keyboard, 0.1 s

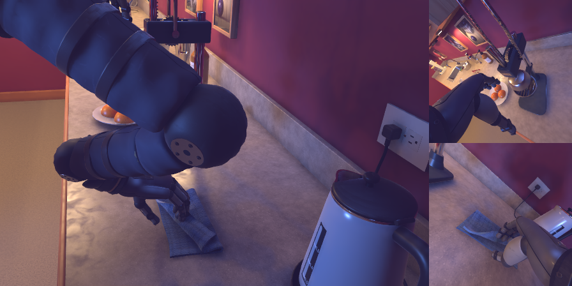R -71 483 630, 28 95 10, 90 -30 32, 30, tips 15 23 124, 22 69 126, 3 69 126, -13 72 122, -28 71 110. L -224 164 886, 0 100 0, -45 0 -89, 96, tips 15 12 123, 21 -106 124, 4 -106 125, -13 -107 122, -28 -104 102. Camera 1431, 3 45 89, 100 -6 0

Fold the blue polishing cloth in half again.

R> a9 r7 s3 k1 q3 j1 z9
